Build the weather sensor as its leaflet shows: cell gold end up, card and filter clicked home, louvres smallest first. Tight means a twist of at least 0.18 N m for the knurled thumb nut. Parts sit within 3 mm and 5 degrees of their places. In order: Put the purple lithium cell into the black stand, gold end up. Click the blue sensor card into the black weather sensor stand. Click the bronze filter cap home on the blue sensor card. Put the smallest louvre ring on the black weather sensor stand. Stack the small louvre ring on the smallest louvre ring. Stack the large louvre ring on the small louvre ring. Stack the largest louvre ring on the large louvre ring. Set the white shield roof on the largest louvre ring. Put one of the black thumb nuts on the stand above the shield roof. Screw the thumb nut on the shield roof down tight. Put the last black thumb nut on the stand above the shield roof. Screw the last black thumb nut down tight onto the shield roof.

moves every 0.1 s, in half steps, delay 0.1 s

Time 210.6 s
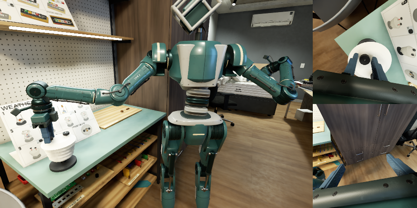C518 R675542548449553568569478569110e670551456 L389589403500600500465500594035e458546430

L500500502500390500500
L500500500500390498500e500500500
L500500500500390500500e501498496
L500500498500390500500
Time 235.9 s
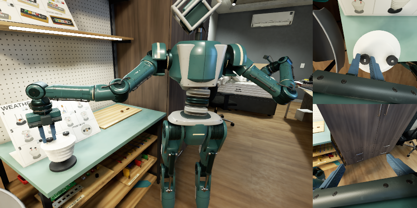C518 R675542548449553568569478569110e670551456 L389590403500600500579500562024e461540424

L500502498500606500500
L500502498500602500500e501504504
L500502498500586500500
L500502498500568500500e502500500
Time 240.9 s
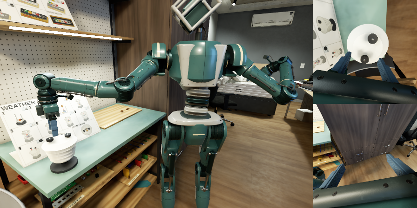C518 R675542548449553568569478569110e670551456 L394582408497600497567500425070e469539419

L551446534502508498500
L540440517505516493500
L529448508509516491500e503480490
L519462504507512491500e496488497
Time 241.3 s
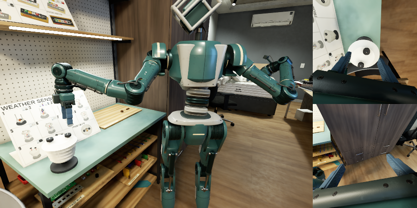C518 R675542548449553568569478569110e670551456 L405572416496600496565500424070e478539415

L510478503505506493500e494496501
L506490501
hold
hold
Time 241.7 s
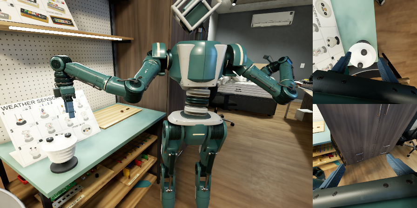C518 R675542548449553568569478569110e670551456 L408566417500600500561500421070e478538415

hold
hold
hold
hold
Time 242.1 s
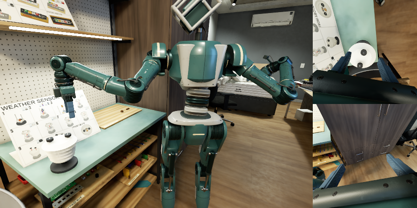C518 R675542548449553568569478569110e670551456 L408566416500600500561500421070e478537415

hold
hold
hold
hold
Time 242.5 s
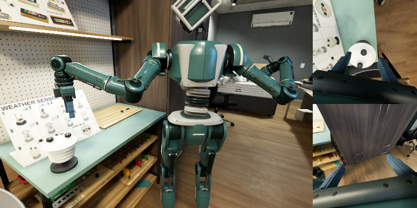C518 R675542548449553568569478569110e670551456 L408566416500600500561500421070e478537415

done
